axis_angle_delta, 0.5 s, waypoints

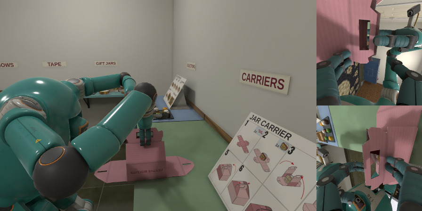R 443 -110 173, -2 61 -79, 3 -79 -61, 77, tips 0 -47 146, 12 47 147, -12 47 147. L 394 -79 180, 3 -94 -35, 1 -35 94, 85, tips 0 51 145, 12 -50 147, -12 -50 146. Base. Camera 432 -804 471, 10 96 -26, 99 -10 -1

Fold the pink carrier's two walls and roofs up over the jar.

right position: -0.1 0.8 -2.1; rotation: -1.00 -0.01 0.01 21.4; gripper: 4.4; thumb: 0.0 1.9 -0.2; index: 0.0 -1.5 -0.1; middle: 0.0 -1.5 -0.1
left position: 0.0 -0.1 -0.5; rotation: -0.93 -0.35 0.11 0.2; gripper: 8.5; thumb: 0.0 0.0 0.0; index: 0.0 0.0 0.0
base: 0.0 0.0 0.0
